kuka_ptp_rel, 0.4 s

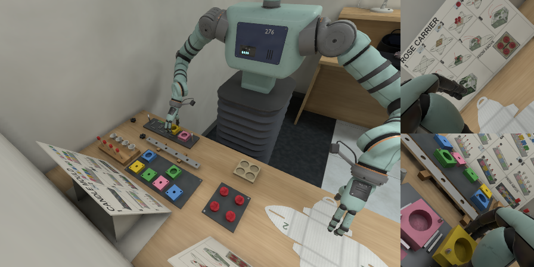R joints -15 50 -24 124 27 -64 62, 303 -298 849, 0 0 -100, 100 1 0, 45, tips 12 10 104, 18 68 106, 3 68 105. L joints 9 60 -8 108 68 -75 46, 449 400 982, 0 0 -100, -100 0 0, 81, tips 13 10 103, 18 -89 104, 3 -89 105. Torso joints 360. Base. Camera 813 236 1467, -60 -43 -67, -56 83 -3

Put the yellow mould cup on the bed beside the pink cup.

R: PTP_REL {A1 -0.26, A2 -1.04, A3 -0.42, A4 -1.62, A5 -1.59, A6 1.83, A7 -0.26}
R: GRIP(29.9)
